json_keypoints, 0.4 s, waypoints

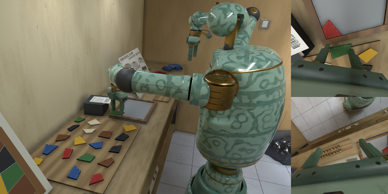R 307 -363 310, 0 0 -100, 0 100 0, 110. L 577 56 61, 0 1 -100, -95 31 0, 56. Base. Camera 31 909 585, 38 -83 -40, -90 -43 4
{"right": {"points": [307.5, -362.5, 430.5, 307.5, -427.7, 310.6, 307.4, -297.7, 310.4]}, "left": {"points": [576.9, 55.5, 181.4, 540.3, 68.1, 61.6, 612.8, 44.8, 61.2]}, "base": [0.0, 0.0, 0.000]}

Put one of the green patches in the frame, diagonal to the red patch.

{"right": {"points": [306.9, -362.5, 430.5, 307.0, -427.5, 310.5, 306.9, -297.5, 310.5]}, "left": {"points": [574.4, -39.4, 170.9, 539.7, -30.1, 50.9, 609.4, -48.0, 51.0]}, "base": [-0.1, 0.2, 0.000]}
